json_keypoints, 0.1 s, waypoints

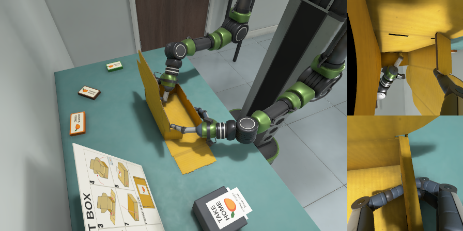R 561 -117 6, 49 -13 -86, -7 -99 11, 5, tips 0 -10 127, 12 12 131, -12 12 130. L 510 89 64, 34 -87 -34, 94 31 14, 118, tips 0 70 144, 12 -66 146, -12 -65 147. Base. Camera 771 521 714, -27 -56 -78, -91 41 2
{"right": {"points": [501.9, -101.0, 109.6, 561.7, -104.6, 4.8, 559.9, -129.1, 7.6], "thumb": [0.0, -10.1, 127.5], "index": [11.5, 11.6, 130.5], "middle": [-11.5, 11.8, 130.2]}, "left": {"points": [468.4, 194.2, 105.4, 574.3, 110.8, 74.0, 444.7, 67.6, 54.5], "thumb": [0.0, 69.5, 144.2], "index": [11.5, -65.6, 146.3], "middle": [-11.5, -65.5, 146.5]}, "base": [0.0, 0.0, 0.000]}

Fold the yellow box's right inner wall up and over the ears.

{"right": {"points": [496.5, -118.6, 121.8, 554.5, -105.3, 16.9, 554.6, -129.5, 16.7], "thumb": [0.0, -11.2, 128.1], "index": [11.5, 11.7, 130.6], "middle": [-11.5, 11.9, 130.3]}, "left": {"points": [470.8, 193.9, 93.7, 572.6, 108.7, 58.2, 446.0, 67.1, 47.0], "thumb": [0.0, 64.7, 146.1], "index": [11.5, -64.6, 146.3], "middle": [-11.5, -65.8, 146.7]}, "base": [-0.1, -0.2, 0.000]}
